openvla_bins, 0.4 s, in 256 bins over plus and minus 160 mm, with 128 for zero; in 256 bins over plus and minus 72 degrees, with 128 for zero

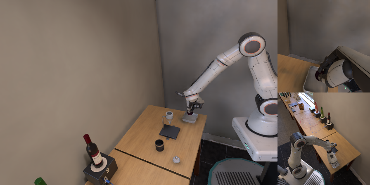R 429 146 1236, 1 79 61, 68 -45 58, 2, tips 21 52 177, 34 75 178, 9 76 177, -14 61 80, -31 59 73. Base. Camera 880, -16 -86 -48

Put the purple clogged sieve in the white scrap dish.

129 134 130 128 128 128 0 128 128 128 128 128 128 128 128 128 128 128 128 128 128 128 128 128 128
